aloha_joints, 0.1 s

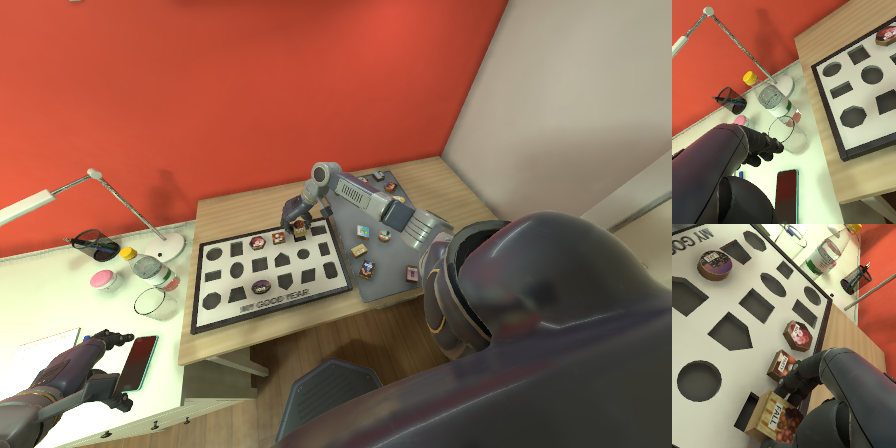R joints 39 53 -68 64 77 -69 -63, 561 -165 56, 5 -5 -100, 27 96 -4, 33, tips 15 22 124, 24 70 125, 6 70 125, -10 42 56, -22 42 51. L joints 107 62 -99 141 46 -74 33, 330 273 186, 0 -1 -100, -100 0 0, 96, tips 15 12 123, 21 -106 124, 4 -106 125, -13 -107 122, -28 -104 102. Torso joints 639. Base. Head -31 52. Camera 98 -37 673, 53 -31 -79, -51 -86 0
[1.863, 1.087, -1.727, 2.465, 0.796, -1.298, 0.578, 1.00, 0.015, 0.012, 0.123, 0.021, -0.106, 0.124, 0.004, -0.106, 0.125, -0.013, -0.107, 0.122, -0.028, -0.104, 0.102, 0.683, 0.927, -1.190, 1.122, 1.340, -1.212, -1.104, 0.35, 0.015, 0.022, 0.124, 0.024, 0.070, 0.125, 0.006, 0.070, 0.125, -0.010, 0.042, 0.056, -0.022, 0.042, 0.051, 0.639, 0.000, 0.000, 0.000, -0.534, 0.906]

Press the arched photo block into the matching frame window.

[1.864, 1.088, -1.727, 2.466, 0.796, -1.298, 0.578, 1.00, 0.015, 0.012, 0.123, 0.021, -0.106, 0.124, 0.004, -0.106, 0.125, -0.013, -0.107, 0.122, -0.028, -0.104, 0.102, 0.670, 0.926, -1.189, 1.109, 1.346, -1.215, -1.125, 0.20, 0.019, 0.063, 0.107, 0.021, 0.048, 0.118, 0.005, 0.049, 0.116, -0.010, 0.042, 0.056, -0.021, 0.041, 0.051, 0.639, 0.000, 0.000, 0.000, -0.533, 0.906]
